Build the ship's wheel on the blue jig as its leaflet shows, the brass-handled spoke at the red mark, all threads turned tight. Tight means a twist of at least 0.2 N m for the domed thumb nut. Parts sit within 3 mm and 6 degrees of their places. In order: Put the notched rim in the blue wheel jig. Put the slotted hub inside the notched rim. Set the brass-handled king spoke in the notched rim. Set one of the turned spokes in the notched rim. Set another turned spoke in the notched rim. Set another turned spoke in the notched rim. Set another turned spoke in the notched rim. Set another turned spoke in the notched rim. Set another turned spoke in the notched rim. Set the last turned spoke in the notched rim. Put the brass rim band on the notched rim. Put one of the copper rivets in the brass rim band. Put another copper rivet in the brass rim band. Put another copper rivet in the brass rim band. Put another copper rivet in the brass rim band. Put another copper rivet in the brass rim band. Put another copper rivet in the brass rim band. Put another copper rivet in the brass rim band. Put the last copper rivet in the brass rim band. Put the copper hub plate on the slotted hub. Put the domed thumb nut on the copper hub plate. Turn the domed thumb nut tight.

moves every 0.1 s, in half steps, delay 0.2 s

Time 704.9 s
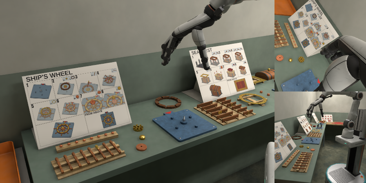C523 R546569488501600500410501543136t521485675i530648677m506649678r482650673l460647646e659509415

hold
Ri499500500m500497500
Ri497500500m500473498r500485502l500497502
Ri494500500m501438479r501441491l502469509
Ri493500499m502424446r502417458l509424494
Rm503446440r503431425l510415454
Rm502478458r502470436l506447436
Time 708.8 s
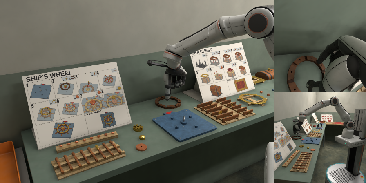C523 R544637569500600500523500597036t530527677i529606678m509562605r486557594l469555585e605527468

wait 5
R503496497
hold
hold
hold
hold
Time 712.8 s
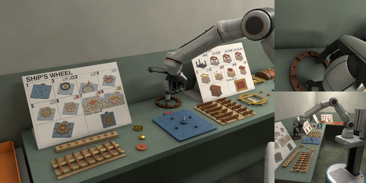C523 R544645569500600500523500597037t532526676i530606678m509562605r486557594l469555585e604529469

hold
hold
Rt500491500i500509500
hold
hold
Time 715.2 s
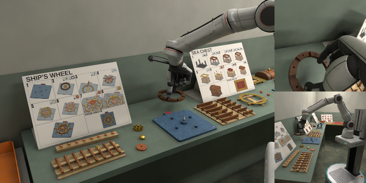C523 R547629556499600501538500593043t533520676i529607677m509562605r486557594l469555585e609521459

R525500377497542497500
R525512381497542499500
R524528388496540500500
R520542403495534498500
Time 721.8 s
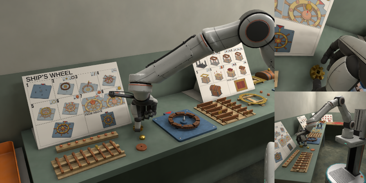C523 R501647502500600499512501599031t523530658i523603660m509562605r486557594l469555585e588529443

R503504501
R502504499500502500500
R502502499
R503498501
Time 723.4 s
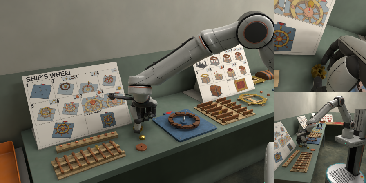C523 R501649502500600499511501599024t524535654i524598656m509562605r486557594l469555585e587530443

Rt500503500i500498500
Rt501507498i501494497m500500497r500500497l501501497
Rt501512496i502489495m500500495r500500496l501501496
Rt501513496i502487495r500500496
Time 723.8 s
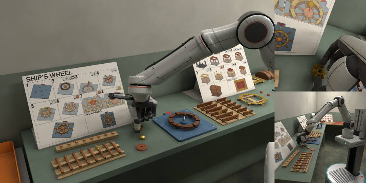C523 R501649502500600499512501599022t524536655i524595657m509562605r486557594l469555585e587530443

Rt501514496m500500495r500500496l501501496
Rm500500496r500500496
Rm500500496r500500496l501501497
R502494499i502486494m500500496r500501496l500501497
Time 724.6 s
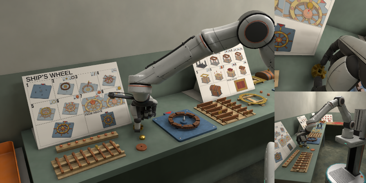C523 R501648502500600499512501599021t524536655i524595657m509562594r486558584l470558576e588529443

R542426538501448502500t502516494i503485494m500502498r500502498
R555430548499434503500l500500499
R551452539499440503500m500501499r500502499
R544472528501448502500
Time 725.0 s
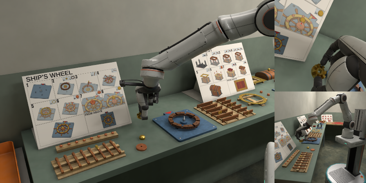C523 R507633507500600499483501599022t524536655i524595657m509564590r486559580l469559572e600521443

R541478523500450500500
R535482519500458500500
R528486514501468502500
R526492508499474503500
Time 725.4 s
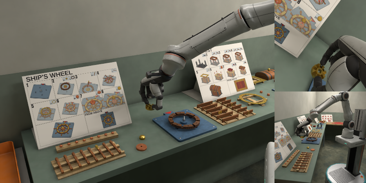C523 R516627514501600498445502584022t524536656i525595657m509564589r486561579l469559572e615513443

R525492506499474503500
R523494507500474500500
R524492509500474500500
R525494506498474501500
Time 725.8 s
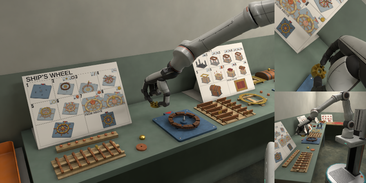C523 R521626515500600498430501572022t524536656i525595657m509564589r486561579l469559572e621511443

R526496504498474501500
R525496502500472500500
R525496502500470500500
R525496502498470501500
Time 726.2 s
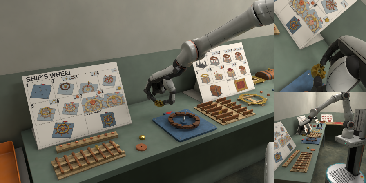C523 R526625517500600498416501554022t524536656i525595657m509564589r486561579l469559572e624511444

R527498501498472501500
R527498501500472500500
R531500497500464500500
R541502493497454499500
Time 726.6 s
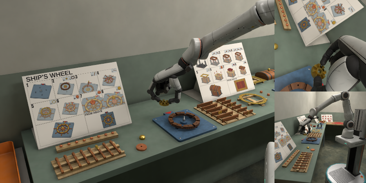C523 R532625517500600498406501534022t524536656i525595657m509564589r486561579l469559572e626511445

R547506492497448499500
R551510488497444499500
R563522478497434499500
R568532471497428499500
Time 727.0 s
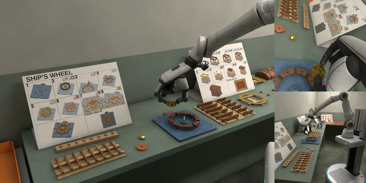C523 R540626516501600499400501499022t524536656i525595657m509564589r486561579l469559572e627511449

R555542475497444497500
R534544482497466497500
R515530489498484496500
R506510495
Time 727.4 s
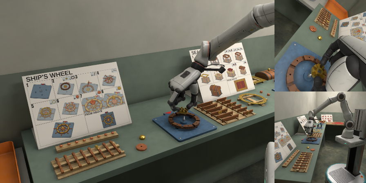C523 R552633511500600499410500456022t524536656i525595657m509564589r486561579l469559572e626514456

hold
hold
R502500499499500498500
R499502498498500496500
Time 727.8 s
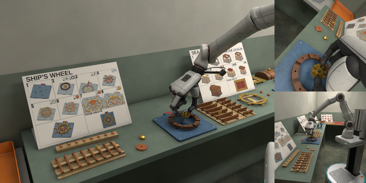C523 R553636510501600499412501452022t524536656i525595657m509564589r486561579l469559572e625515458

R499506498500500496500
R499508498
R501508497
R502508499
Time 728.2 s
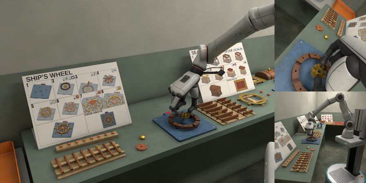C523 R553637510504600498412502452022t524536656i525595657m509564589r486561579l469559572e624515459

R502508499
R502508499t502517493
R502508499
R502508499
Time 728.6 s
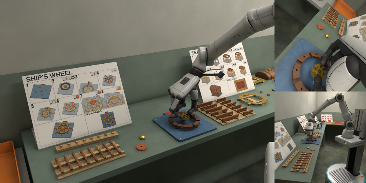C523 R553639510504600498412503452022t524536656i525595657m509564589r486561579l469559572e623516459

R502508499
R501508497
R502508499
R502506499
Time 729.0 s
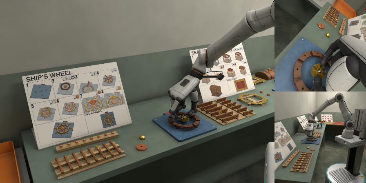C523 R553641510504600498412503452022t524536655i525595657m509564589r486561579l469559572e623516460

R502506499
R502506499
R502506499
R502498499
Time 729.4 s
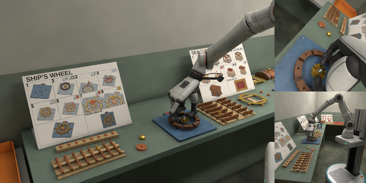C523 R553643510504600498412503452022t524536655i525595657m509564589r486561579l469559572e622517461

hold
hold
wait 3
Rt501513495i501488495
Rt500505498i500495498
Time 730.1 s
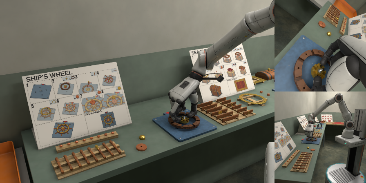C523 R553643510504600498412503452022t525536655i525595657m509564589r486561579l469559572e622517461

R502496499t500499500i500501500
hold
Rt500497500i501502500
Rt500497500i500503500
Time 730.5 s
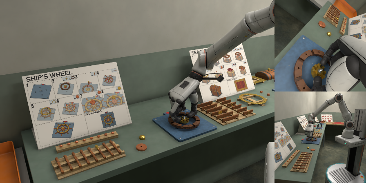C523 R553643510504600498412503452023t524536655i524596657m509564589r486561579l469559572e622517461

Rt500497500i500503500
R501500497t499499500i499503500m500498507r500500504l501498505
R501496497m500497510r500498505l500498504
R501480497i499500499m500498511r500497510l501497508
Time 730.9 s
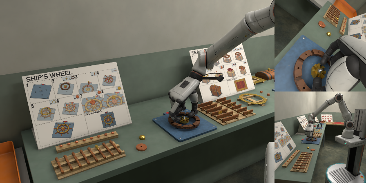C523 R553643510504600498412503452027t524533655i524599657m509564589r486561579l469559572e622517461

R502462499m499500508r500499506l500499505
R502452499m499501506r500500505l501500504
R501456497r500500503l501500502
R502472499m500500502r500500503l501500502
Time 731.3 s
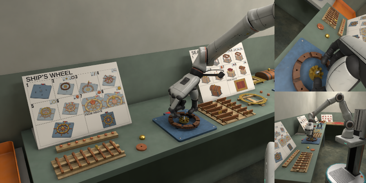C523 R553639510504600499412503452027t524533655i523600656m509561601r486558589l469556580e623516459

R502490499r500500503l500500502
Rr500499502l500500502
hold
Rl501499501
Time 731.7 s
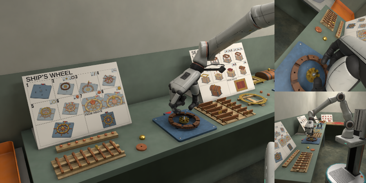C523 R553633510504600499412503452027t524533655i523600656m509562605r486558592l469556583e625514457

hold
B501502500
B506508500
B512517500
B517525501
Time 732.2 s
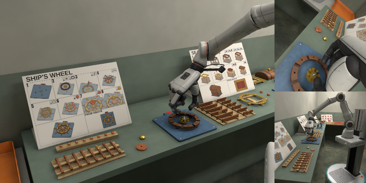C523 R553633510504600498412503452027t524533655i523600656m509562605r486557594l470555584e625514457

B523533501
B528540501
B532546501
B534550501
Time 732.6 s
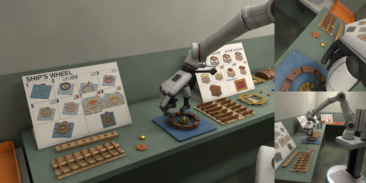C523 R540633502504600498412502452027t524533655i523600656m509562605r486557594l470555584e614514450

B536553501
B537554501
B538554501
B537553501
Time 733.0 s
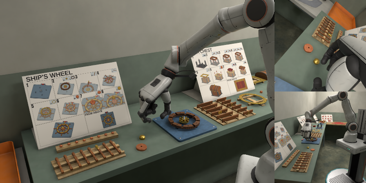C523 R516633488504600498412503452027t524533655i523600656m509562605r486557594l470555584e591514437

B536551501
B532546501
B528540501
B523534501
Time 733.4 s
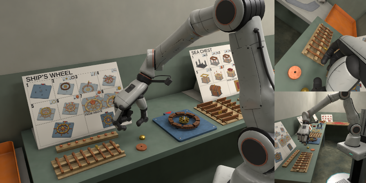C523 R491633473504600498413503451027t524533655i523600656m509562605r486557594l470555584e566514422

B518527500
B513519500
B508511500
hold
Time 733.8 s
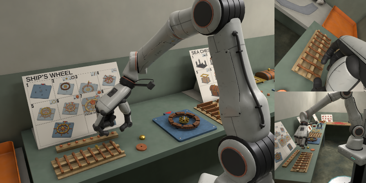C523 R477633465504600499413503451027t524533655i523600656m509562605r486557594l470555584e550514413

hold
hold
hold
hold
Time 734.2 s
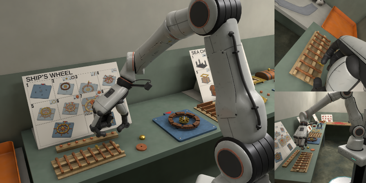C523 R475633464504600498413503451027t524533655i523600656m509562605r486557594l470555584e547514411

hold
hold
R487472486501504502500t501507499i501495500
R470456472502508504500t501513499i501490500
R455498459502510505500t500513499i501488500
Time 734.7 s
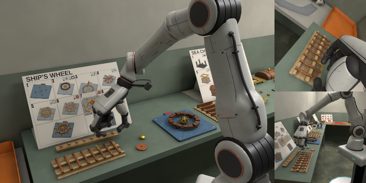C523 R475633464504600498413503451027t524533655i523600656m509562605r486557594l470555584e547514411

R451554454502512505500t500508500i501489500
R466572469502508504500t500504500i500495500
R487558486t500503500i500496500
R499532498t500495499i500497499
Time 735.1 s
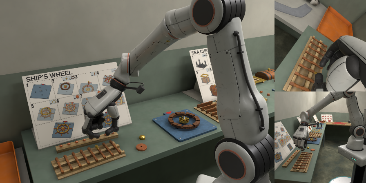C523 R467631457502600499410501457009t524545654i525589657m509562605r486557594l470555584e546513406

Rt501502497i502490496m500500497r500500497l500501497
R502498499t500502501i500499500m500500501r499500500l500500501
Rt501506499i501496499m500500499r500500499l500500499
R502500499t500500502i499503502m500500502r500500502l500500502
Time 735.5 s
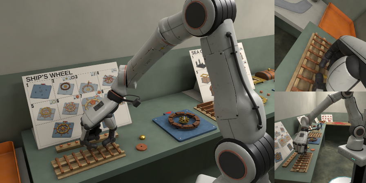C523 R464642454501600500409500459005t524546653i526582656m509561604r486557593l470555584e544515409

R502504499501502502500t500500501
R502508499i499503501
R502510499
R501510497
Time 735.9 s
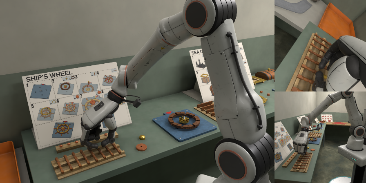C523 R464642454500600500409500459000t525550654i526581656m509561604r486557593l469556584e544514409

R501508497
R502508499
R502508499
hold
